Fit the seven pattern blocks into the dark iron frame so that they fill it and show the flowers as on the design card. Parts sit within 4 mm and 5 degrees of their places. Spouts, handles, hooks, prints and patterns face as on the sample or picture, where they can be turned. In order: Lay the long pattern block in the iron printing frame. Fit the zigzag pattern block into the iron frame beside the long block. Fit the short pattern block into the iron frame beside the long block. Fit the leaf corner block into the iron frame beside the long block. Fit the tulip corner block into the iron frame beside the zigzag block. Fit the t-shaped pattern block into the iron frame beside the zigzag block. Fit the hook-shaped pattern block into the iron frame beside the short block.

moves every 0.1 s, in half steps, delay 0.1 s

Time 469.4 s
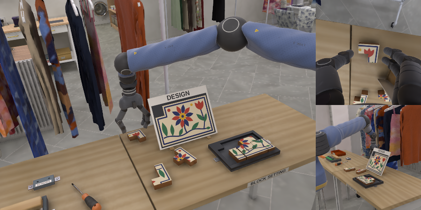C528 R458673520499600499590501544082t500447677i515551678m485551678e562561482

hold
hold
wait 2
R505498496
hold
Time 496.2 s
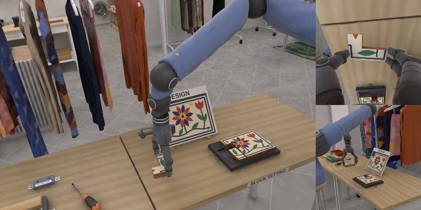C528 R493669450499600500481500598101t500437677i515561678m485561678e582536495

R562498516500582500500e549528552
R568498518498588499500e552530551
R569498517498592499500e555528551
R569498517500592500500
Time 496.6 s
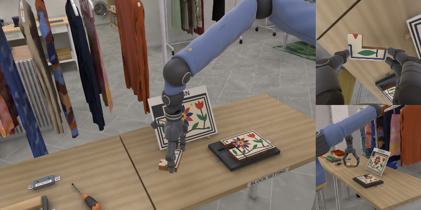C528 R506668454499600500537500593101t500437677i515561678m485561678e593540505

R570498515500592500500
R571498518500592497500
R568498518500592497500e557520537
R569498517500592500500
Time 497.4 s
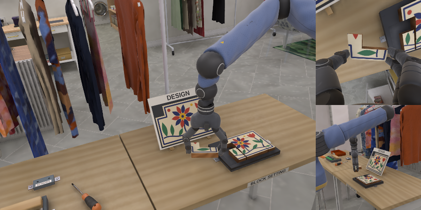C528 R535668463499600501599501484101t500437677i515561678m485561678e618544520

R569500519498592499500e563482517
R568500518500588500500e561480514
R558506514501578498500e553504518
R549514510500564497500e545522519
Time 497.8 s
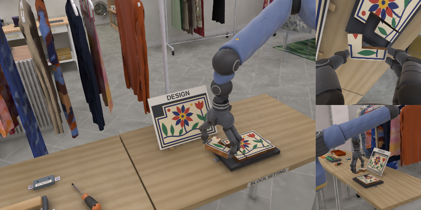C528 R550669467499600500568501427101t500437677i515561678m485561678e631541525

R533516509498546499500
R519512504500528500500
R510504500501512498500
hold
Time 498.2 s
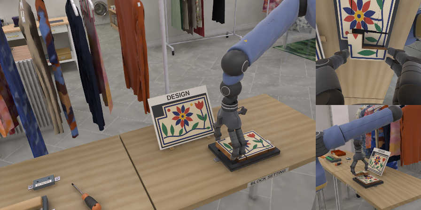C528 R558672469499600500537500407101t500437677i515561678m485561678e638545528

hold
hold
R500508497502500501500
R502518497503500502500
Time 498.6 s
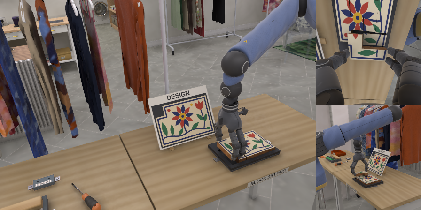C528 R558672469500600500536500407101t500437677i515561678m485561678e638545528

R507518497508500503500
R511512498509500504500
R508508499
R506508499
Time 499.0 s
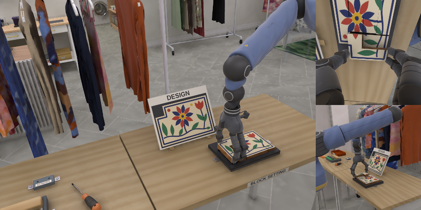C528 R559676469498600504536505407101t500437677i515561678m485561678e637547528

R502506497
R501502496
R501502496497500498500
R498506499492500497500
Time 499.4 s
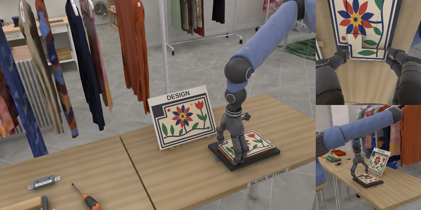C528 R560678469498600505536505407101t500437677i515561678m485561678e637549528

R497508500492500497500
R500508500
R498504499498500499500
R498502496
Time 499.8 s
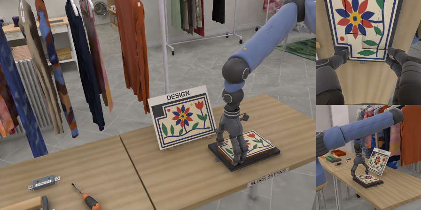C528 R560680470500600500536500407101t500437677i515560678m485560678e638551529

hold
R500498497
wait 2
Rt500509500i500493500m500493500
Rt500503500i500498500m500498500
Rt500499500i500501500m500501500
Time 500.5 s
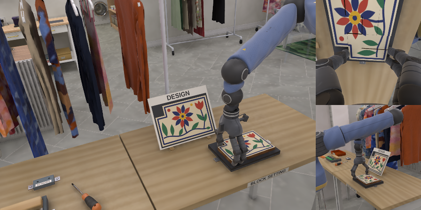C528 R560680470500600500536500407102t500436676i515560678m485560678e638551529

Rt500498500i500502500m500502500
Rt500497500i500503500m500503500
Rt500496500i500504500m500504500
Rt500496500i500506500m500506500
Rt500498500i500504500m500504500
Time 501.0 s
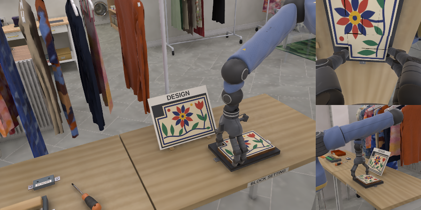C528 R560680470500600500536500407108t500433677i515563678m485563678e638551529

hold
hold
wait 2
R500480497e507488500
R501458498e514472498
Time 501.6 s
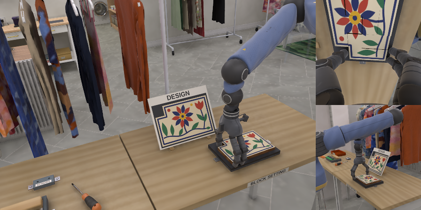C528 R560680470500600500536500407113t500431677i515567678m485567678e638551529

R504430498e526452494
R510410500
R523396506
R539396515
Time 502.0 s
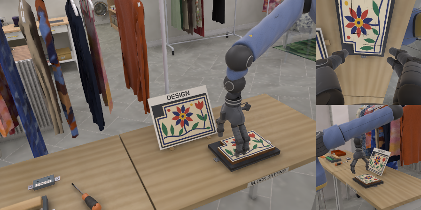C528 R561665470499600500536500407113t500431677i515567678m485567678e642542528

R552408519e589454499
R560428522e591458495
R552450517e575458491
R538470512e551460487
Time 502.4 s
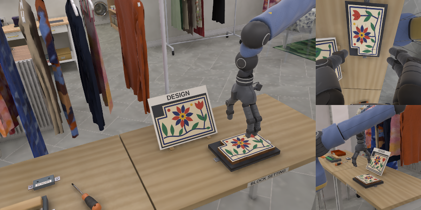C528 R572647475499600500536500407113t500431677i515567678m485567678e660531527

R518486505e527472490
hold
hold
hold
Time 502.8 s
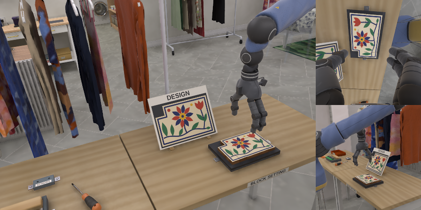C528 R576645476500600500536500407113t500431677i515567678m485567678e666525524

hold
hold
hold
hold
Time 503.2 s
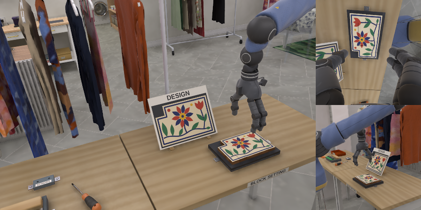C528 R576645476500600500536500407113t500431677i515567678m485567678e666525524

hold
hold
hold
hold
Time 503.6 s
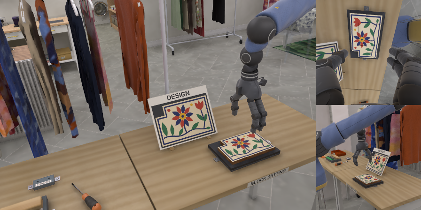C528 R576645476500600500536500407113t500431677i515567678m485567678e666525524

done
